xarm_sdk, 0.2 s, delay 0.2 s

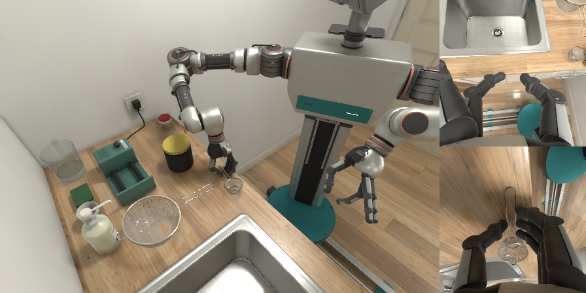R 426 -310 23, 12 23 -97, -82 57 4, 12, tips 0 -17 145, 23 14 146, 0 12 146, -23 11 146. L 507 72 199, 56 -37 -74, -55 -84 0, 24, tips 0 22 145, 23 -102 129, 0 -20 147, -23 -103 129. Base. Camera 996 -1 769, -63 -36 -68, -45 89 -5
right.set_servo_cartesian([426.4, -310.5, 22.7, 177.9, 14.6, -125.6])
right.set_gripper_position(81)
right.move_thumb(0.0, -17.3, 144.6)
right.move_index(23.0, 13.6, 145.7)
right.move_middle(0.0, 12.4, 145.6)
right.move_ring(-23.0, 11.4, 146.0)
left.set_servo_cartesian([507.0, 72.4, 199.0, 179.9, -42.1, -33.0])
left.set_gripper_position(163)
left.move_thumb(0.0, 21.7, 145.2)
left.move_index(23.0, -102.4, 129.4)
left.move_middle(0.0, -20.2, 146.8)
left.move_ring(-23.0, -103.0, 128.8)
base.move(0.0, 0.0, 0.0)

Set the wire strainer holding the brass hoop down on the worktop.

right.set_servo_cartesian([426.3, -310.5, 21.8, 177.9, 14.7, -125.6])
right.set_gripper_position(54)
right.move_thumb(0.0, -18.4, 144.6)
right.move_index(23.0, 14.6, 145.7)
right.move_middle(0.0, 13.5, 145.6)
right.move_ring(-23.0, 12.4, 146.0)
left.set_servo_cartesian([507.0, 72.4, 199.1, 179.9, -42.1, -33.0])
left.set_gripper_position(162)
left.move_thumb(0.0, 21.5, 145.1)
left.move_index(23.0, -102.8, 129.4)
left.move_middle(0.0, -20.3, 146.7)
base.move(-0.1, -0.1, 0.0)
